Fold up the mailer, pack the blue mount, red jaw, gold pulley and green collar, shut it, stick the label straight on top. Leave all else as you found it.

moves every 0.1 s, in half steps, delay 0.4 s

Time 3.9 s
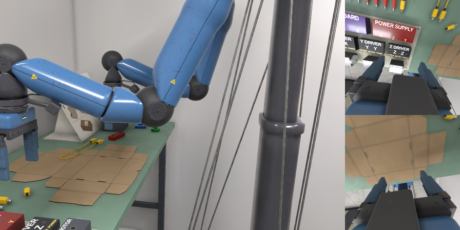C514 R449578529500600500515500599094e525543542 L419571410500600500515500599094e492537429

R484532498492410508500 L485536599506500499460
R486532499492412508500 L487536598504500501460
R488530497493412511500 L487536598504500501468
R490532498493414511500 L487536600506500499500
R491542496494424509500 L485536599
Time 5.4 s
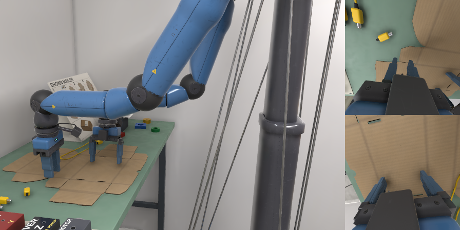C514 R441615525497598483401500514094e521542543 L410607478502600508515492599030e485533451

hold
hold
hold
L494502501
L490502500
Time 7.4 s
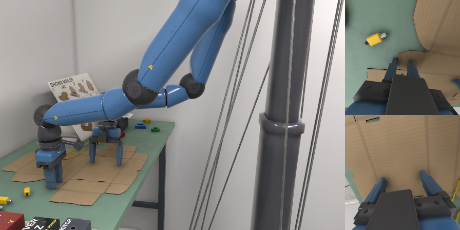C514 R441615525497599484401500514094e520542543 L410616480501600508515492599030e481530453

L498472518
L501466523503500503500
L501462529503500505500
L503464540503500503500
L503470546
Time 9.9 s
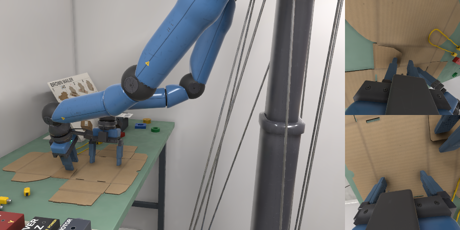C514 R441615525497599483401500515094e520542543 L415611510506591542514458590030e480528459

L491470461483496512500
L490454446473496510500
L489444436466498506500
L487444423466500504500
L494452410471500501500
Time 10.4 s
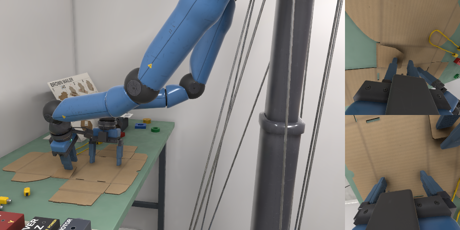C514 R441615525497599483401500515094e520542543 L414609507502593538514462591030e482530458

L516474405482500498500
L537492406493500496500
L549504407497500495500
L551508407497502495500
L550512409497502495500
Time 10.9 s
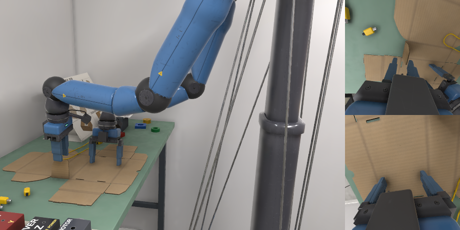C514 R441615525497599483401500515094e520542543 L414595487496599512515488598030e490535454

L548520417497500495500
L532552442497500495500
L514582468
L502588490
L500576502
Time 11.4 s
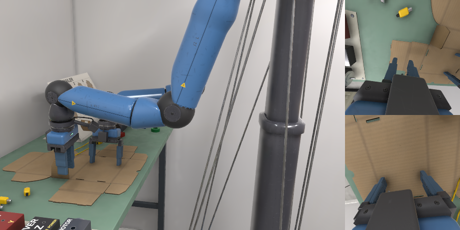C514 R441615525497599483401500515094e520542543 L427596461499600510515491598030e504542444

L497548505
L497524505
L496510509
L497508512
L498508516
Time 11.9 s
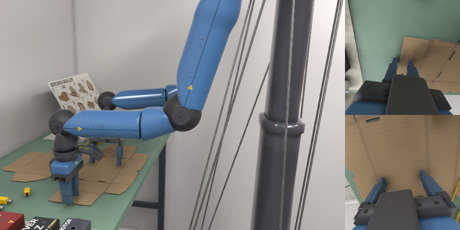C514 R441615525497599483401500515094e520542543 L432615455501600509515491598030e509543441

L498506518
L498498518
L499488514
L498478516
L499472520
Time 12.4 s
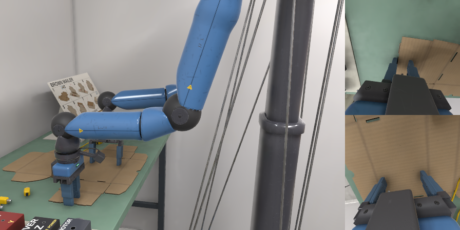C514 R441615525497599484401500515094e520542543 L432616457501600507515493599029e508543442

L501462529504500499496
L501454539
L503458550
L505466559
L505480565
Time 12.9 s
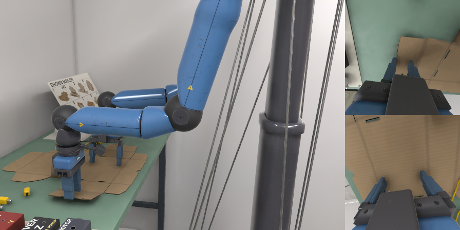C514 R441615525497599484401500515094e520542543 L432610458500600507515493599033e509543442

L506490563
L502500542
hold
R502524500 L497506505
hold
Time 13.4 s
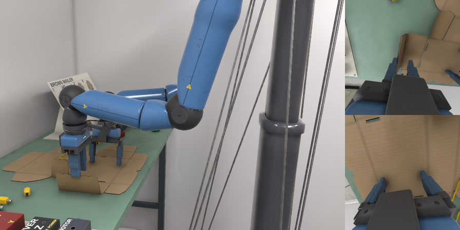C514 R441615525497599483401500515094e520542543 L434599471501600507515493599029e509543444

hold
L509490480501500504500
L525476463502500509500
L551484475501500504500
L572502499499500496500
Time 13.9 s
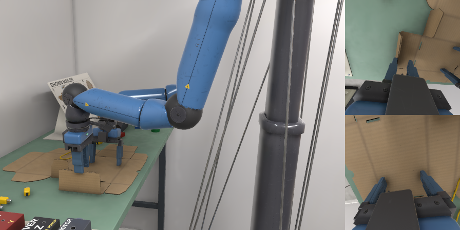C514 R441615525497599483401500515094e520542543 L434599474501600508515492599029e509543445

L582514509499500494500
L578522510499500494500
L553548509
L523572506
L505580503
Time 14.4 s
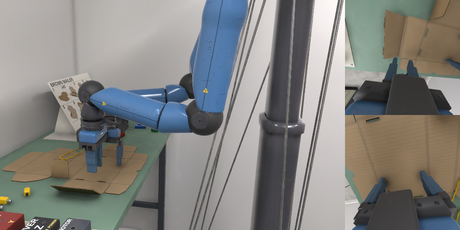C514 R441615525497599484401500515094e520542543 L448596469499600509515491598029e522545441

L499574504
L495548505
L497524505
L498510508
L499508512
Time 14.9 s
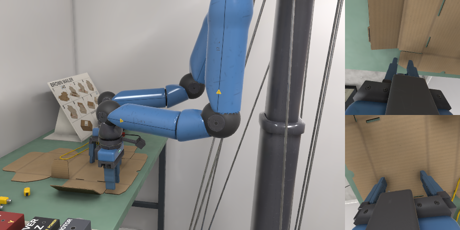C514 R441615525497599483401500515094e520542543 L459612471501600509515491599029e532546438

L498508516
L500506518
L499498514
L499486512
L499474514
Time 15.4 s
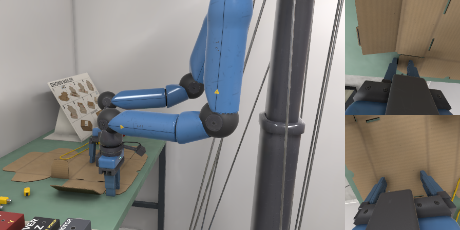C514 R441615525497599484401500515094e520542543 L459616472500600508515492599028e531546438

L498470518
L498466524503500503500
L499460531505500505500
L501462541
L501468548
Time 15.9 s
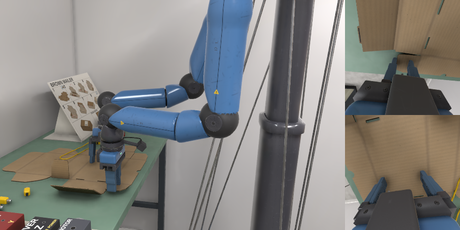C514 R441615525498599484401500514094e520542543 L459612473500600507515493599031e531546438

L503476556
L502486560
L502498560513500499500
L503506558523500497500
L502518554530500497500
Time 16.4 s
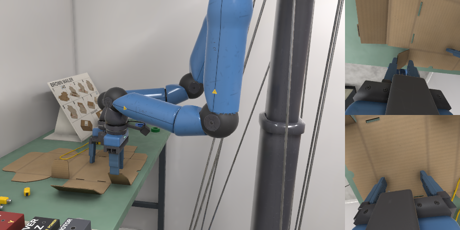C514 R441615525497599484401500514094e520542543 L460601481498600507515493599030e531546438

L503528550532500495500
L501538539533502491503
L499540531531502489500
L497542520522500493500
L497544512
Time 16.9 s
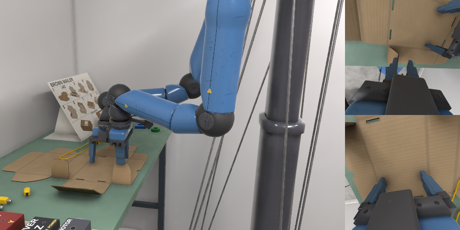C514 R441615525497599483401500514094e520542543 L462600497500597524515477596028e529546440

L497530505502500499500
hold
hold
L490490481492498506500
R502518500498506500460 L487472460483496512500
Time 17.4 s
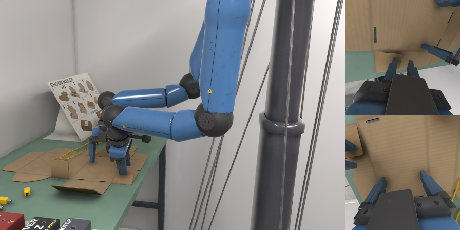C514 R441615525497599484401500514094e520542543 L463611503506591541513458590031e528546440

R502484511499536496460 L487454443473498512500
R501446523500570490460 L486444437468500507540
R486428542500586490460 L489446436470500505540
R476440558501588488460 L488454438474502504540
R465460572503586488471 L483468457483522504540
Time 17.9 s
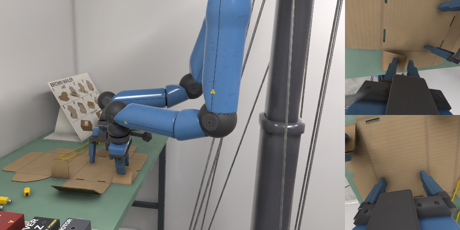C514 R441615525497599484402501518094e520542543 L462607497500594534514467593031e530546439

R454474582503584488500 L474482478492544506540
R451482585503584488500 L468494495496560507538
R449486585503582488500 L466498504498566508500
R455500576503578488500 L465500508500568508500
R462518565502568490500 L467502509502568509500
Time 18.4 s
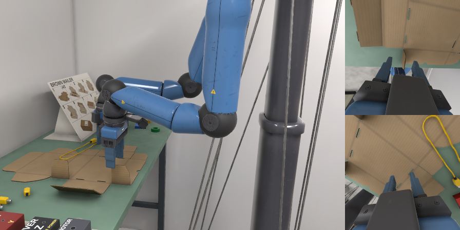C514 R436600540496599488445508583033e519542545 L458595482496599513527488596063e531546438

R477552538501542494500 L469502509503566507500
R491578510 L469502509501566506500
R500570498 L467502509500568508500
R501548496 L470504507502568509500
R499530496 L475508509502568509500
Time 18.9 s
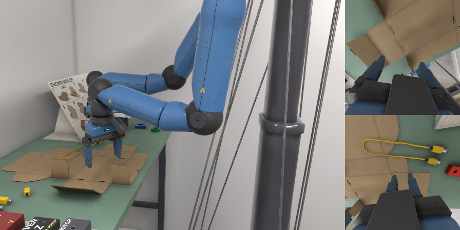C514 R423602560499600491513509599030e504535552 L448595484498599515578492562094e523545442

R500516492 L479514509502562509500
R498506475 L481534512501542506500
R496506458 L484556515500518502500
R494506447 L490566516
R492506445 L497566512
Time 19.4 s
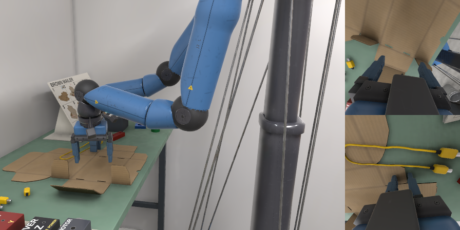C514 R423616560499600491515509598030e499532553 L440597486501599517600498502094e514544445

R493504443 L499550506
R494504447 L499532504
R496504466 L500528502
R500504484 L500530500
L500528500
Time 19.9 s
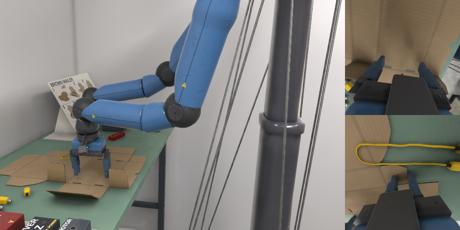C514 R422616550499600493516507599031e498532550 L438612490502599517599500489094e509543448

hold
hold
hold
R497508497
R496508501
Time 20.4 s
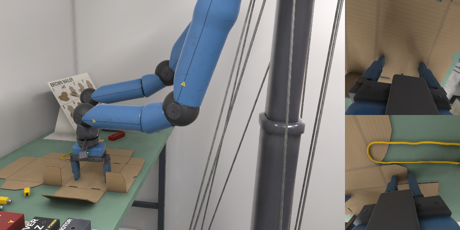C514 R421616545498600492515508599031e497531547 L438615491502599516599500489094e507542449

R495508497
R494506492
R492498490
R492488490
R493478488
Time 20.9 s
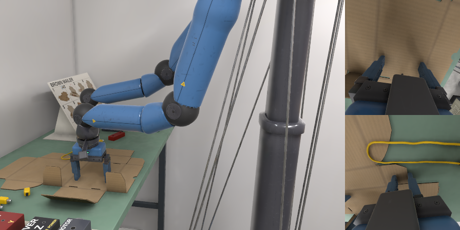C514 R421616545499600492515508599030e496531547 L438615491502599516599500489094e507542449

R493472486498498501500
R493464478499498504500
R492460471499500506500
R490464463
R490470455498500501500
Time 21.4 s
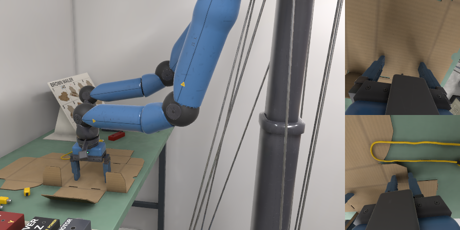C514 R421612545499600492515508599032e497531547 L438615491502599516599500489094e508542449

R488478446
R489488444496500501500
R487498441487500501500
R487508441479500503500
R488518446470500503500
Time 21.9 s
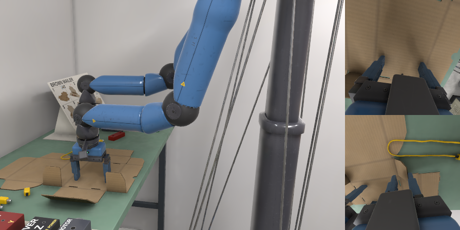C514 R420601537496600493514507599031e500533544 L438615491502599516599500489094e507542449

R489528452467500502500
R490540463467498500500
R491544469467496498500
R492544480478498499500
R494546490490500500500
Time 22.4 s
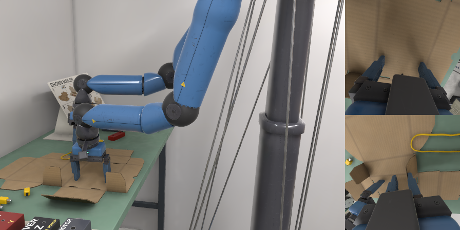C514 R417600521493597477514524596029e499533542 L438615491502599516599500489094e507542449

R495532497
hold
hold
R497488520509502504500
R501470541521504507500
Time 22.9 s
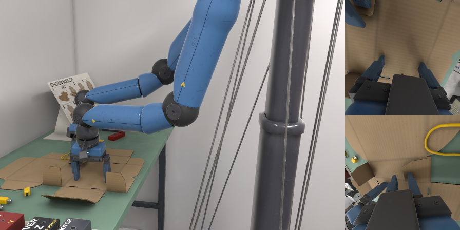C514 R417611516494591458513542590030e494529543 L438615491502599516599500489094e508542449

R503456556530504503500
R505446565533502498500
R508444578532500495500
R518452589528500494500
R539470587518500494500
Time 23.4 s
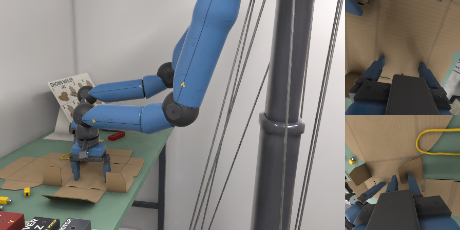C514 R417607521490594468513533593030e499533544 L438615491502599516599500489094e508542449

R561492582508500494500
R572504579503500495500
R573508575501498494500
R573512573501498494500
R568520569501500494500
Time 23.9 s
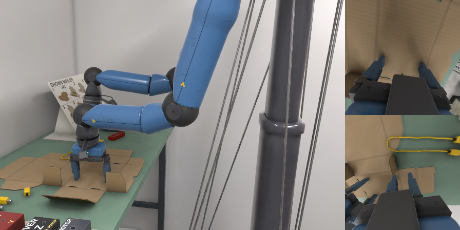C514 R426594543494599490515511598030e507537546 L438615491502599516599500489094e508542449

R546552548
R521582525501500496500
R504588507
R498576500
R495550497
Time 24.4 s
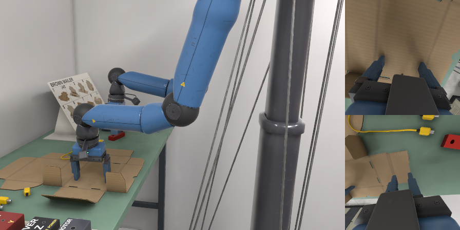C514 R446598562497600491514510598030e524543550 L438615491502599516599500489094e507542449

R495524495
R494510492
R495510488
R493510484
R492508482
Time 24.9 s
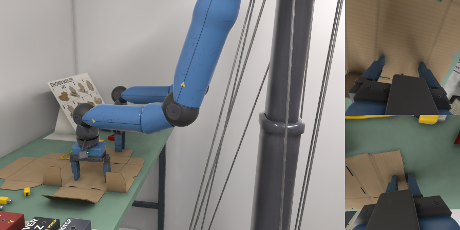C514 R448616563499600491514509599030e525543551 L438615491502599516599500489094e508542449

R492500482
R493490484
R493480486
R494472482
R492462473496500501496
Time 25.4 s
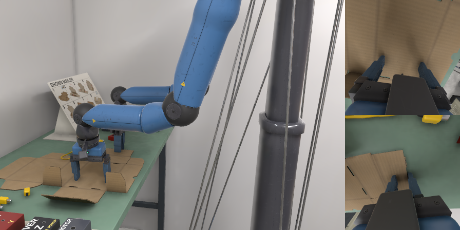C514 R448616561499600493514508599031e525543550 L438615491502599516599500489094e507542449

R490454463
R489456452
R489466444
R487480435
R486492437
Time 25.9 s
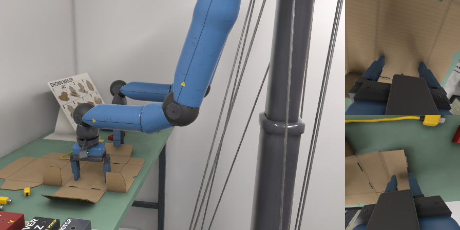C514 R448608559499600493515507599033e526543549 L438615491502599515599500489094e507542449

R489502458
hold
R495508497498500500500
hold
R498504501
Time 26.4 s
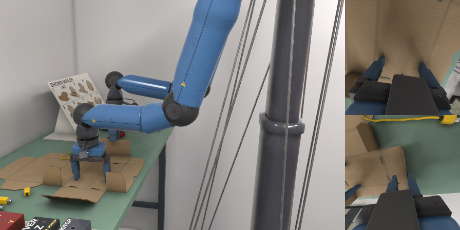C514 R446599545498600492514508599029e525543547 L438615491502599516599500489094e507542449

R512490517499500504500
R532478528500500508500
R553486509499500504500
R570502482499500498500
R577512469499500494500
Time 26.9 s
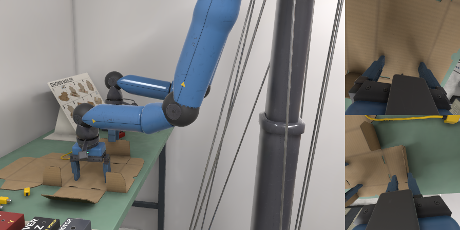C514 R446598545498600492514508599029e525543546 L438615491502599516599500489094e507542449

R573522470499500494500
R546548480
R521574489
R503582495
R497572497
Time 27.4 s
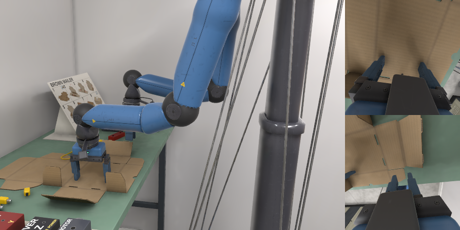C514 R464597543497600491514509599029e543546546 L438615491502599516599500489094e507542449

R495548497
R495524495
R494510492
R493510488
R493510484
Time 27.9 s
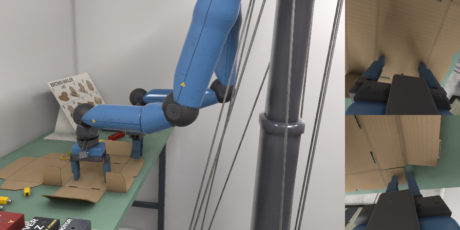C514 R470615540498600491514509599029e549546546 L438615491502599516599500489094e508542449

R492508482
R493498484496500499500
R493488488
R493476488
R492470484
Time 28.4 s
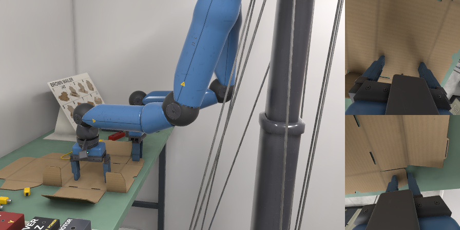C514 R469616539498600493514507599028e548545546 L438615491502599516599500489094e507542449

R491464477497500503500
R490462471498500508500
R489462460
R487468452
R486478445
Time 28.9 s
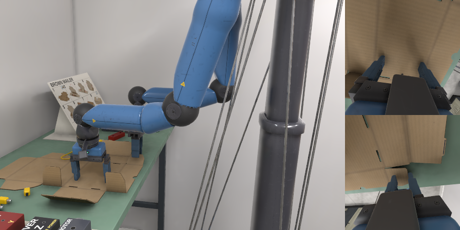C514 R469610537499600493515507599032e549546546 L438615491502599516599500489094e507542449

R487488441494500501500
R486498439485500503500
R485508441477500503500
R486520447470500503500
R487528452468500505503
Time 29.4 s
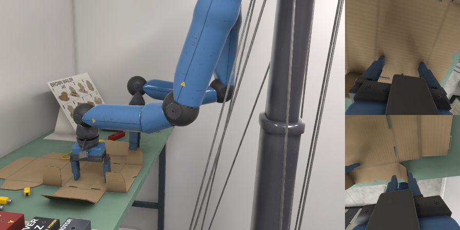C514 R468600527496600494514507599030e548545546 L438615491502599516599500489094e507542449

R488538462467500502503
R490538471467498498500
R492544482478498499500
R494546490490500500500
R495530497
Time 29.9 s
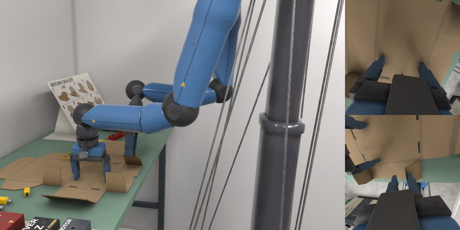C514 R466603512493596471514529595029e547546546 L438615491502599516599500489094e507542449

hold
R496506501
hold
hold
R495490519509502504500
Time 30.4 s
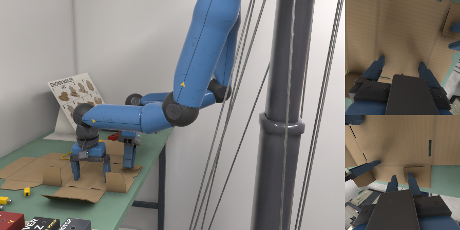C514 R465611509494591458513542590030e546546546 L438615491502599516599500489094e507542449

R497474540521504507500
R499456555530502503500
R503446564533500498514
R508444570532498495500
R514450569530490497500
R522470546524460502500
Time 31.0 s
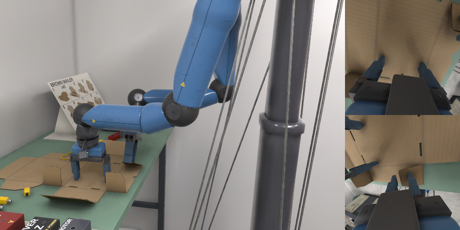C514 R465607514490594468514533593031e549546546 L438615491502599516599500489094e508542449

R527488517519430505500
R530500497517416506500
R533504489517416508500
R534504487517416508500
R532504487515414506500
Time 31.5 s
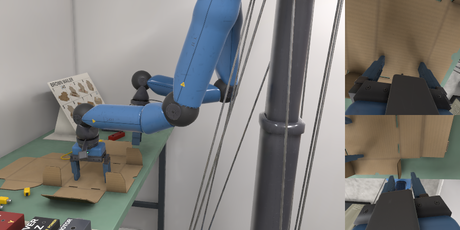C514 R471595529493599492493508599045e552545547 L438615491502599516599500489094e507542449

R532506487515414506500
R529510488515418508500
R525522489513426507500
R519538490511438505500
R505564495506464501500
